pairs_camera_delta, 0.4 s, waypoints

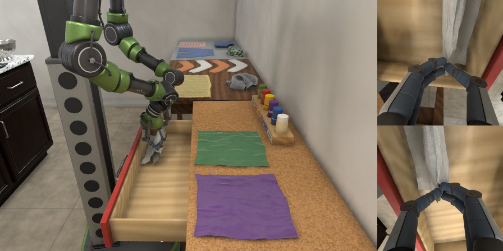R -136 83 1140, 8 89 45, 100 -6 -7, 0, tips 0 -5 143, 12 9 145, -12 9 145. L -118 -6 1315, 8 89 45, -100 5 7, 0, tips 0 17 144, 12 4 145, -12 4 145. Base. Camera 1369, -2 -89 -45

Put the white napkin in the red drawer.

R: position x=+30 y=+17 z=+8 rotation rx=-0.4 ry=+2.6 rz=-5.0 thumb thumb_x=+0 thumb_y=+5 thumb_z=-2 index index_x=+0 index_y=-4 index_z=-1 middle middle_x=+0 middle_y=-4 middle_z=-2 | L: position x=+31 y=+16 z=+6 rotation rx=-0.1 ry=+2.7 rz=-5.3 grip=+1 thumb thumb_x=+0 thumb_y=-5 thumb_z=-1 index index_x=+0 index_y=+4 index_z=-2 middle middle_x=+0 middle_y=+4 middle_z=-2
